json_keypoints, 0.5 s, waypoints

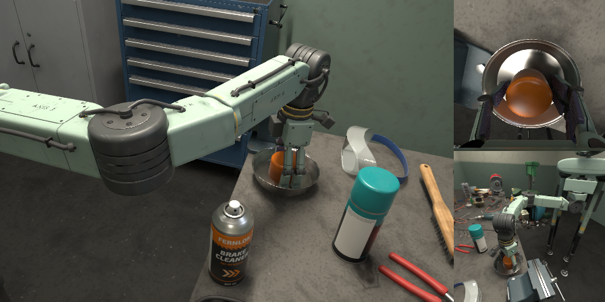R 780 -203 29, 0 0 -100, -35 -94 0, 80. Camera 340 -662 522, 43 68 -59, 87 -49 7
{"arm": {"points": [780.5, -203.4, 149.2, 797.8, -156.4, 29.2, 763.1, -250.3, 29.2]}}

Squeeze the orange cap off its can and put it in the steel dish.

{"arm": {"points": [779.4, -203.5, 201.3, 797.5, -156.8, 81.3, 761.6, -250.2, 81.3]}}
